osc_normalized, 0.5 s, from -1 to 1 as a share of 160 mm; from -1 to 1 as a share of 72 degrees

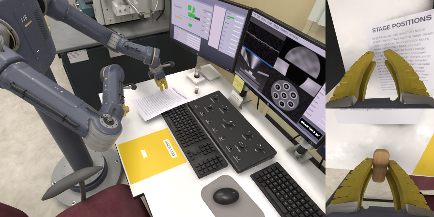R 380 -75 803, 0 0 -100, 36 -93 0, 33. L 611 127 795, 23 14 -96, 38 -92 -4, 24. Camera 565 -848 1616, 3 69 -72, 100 -5 0

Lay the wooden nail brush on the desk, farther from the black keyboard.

[-0.037, 0.076, -0.248, 0.000, 0.000, 0.000, 0.95, -0.234, -0.096, -0.173, -0.088, 0.172, -0.035, 0.73]
